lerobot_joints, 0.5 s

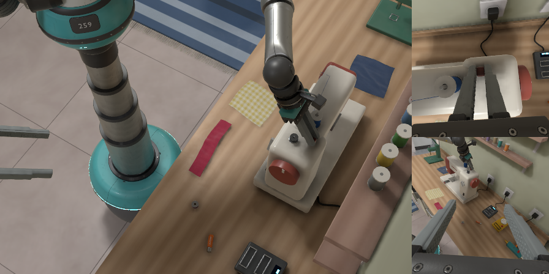R joints 61 43 -26 89 -63 89 -50, 437 -100 574, 2 90 -44, 100 2 8, 80. L joints -8 69 4 108 -138 78 64, 378 489 293, 35 36 -87, 73 -69 0, 13. Torso joints 415. Camera 971 135 1514, -47 7 -88, 20 98 -3
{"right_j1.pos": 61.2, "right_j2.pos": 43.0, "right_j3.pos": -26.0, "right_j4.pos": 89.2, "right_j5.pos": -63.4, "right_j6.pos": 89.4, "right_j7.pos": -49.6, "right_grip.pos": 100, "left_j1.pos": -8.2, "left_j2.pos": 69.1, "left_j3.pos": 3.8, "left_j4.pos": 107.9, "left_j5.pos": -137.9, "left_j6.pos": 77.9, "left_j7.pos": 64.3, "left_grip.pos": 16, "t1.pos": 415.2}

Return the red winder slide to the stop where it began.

{"right_j1.pos": 61.3, "right_j2.pos": 42.9, "right_j3.pos": -26.1, "right_j4.pos": 89.0, "right_j5.pos": -63.5, "right_j6.pos": 89.4, "right_j7.pos": -49.7, "right_grip.pos": 100, "left_j1.pos": 1.3, "left_j2.pos": 66.7, "left_j3.pos": -3.8, "left_j4.pos": 106.7, "left_j5.pos": -139.9, "left_j6.pos": 80.9, "left_j7.pos": 64.5, "left_grip.pos": 0, "t1.pos": 415.2}
